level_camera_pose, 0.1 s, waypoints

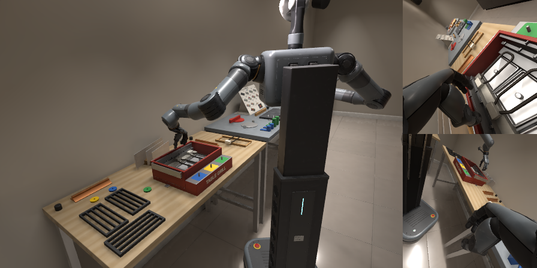R 667 488 1434, -1 100 0, -100 -1 -8, 25, tips 17 26 124, 25 68 124, 6 68 124, -13 41 67. L -160 500 1248, -23 96 14, -54 -1 -84, 56, tips 16 -10 123, 27 -82 125, 6 -84 125, -13 -40 62. Base. Camera 656, -2 33 94, 100 6 0
R667622609499600500400499492025t500500500i500500500m500500500r500500500 L460625562477596514446499416056t500500500i500500500m500500500r500500500 B500500500

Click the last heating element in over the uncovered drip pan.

R667622609499600500400499491025t500499500i500499500 L474623576473596507470499405055t501499500i500501500m500501500r500500504
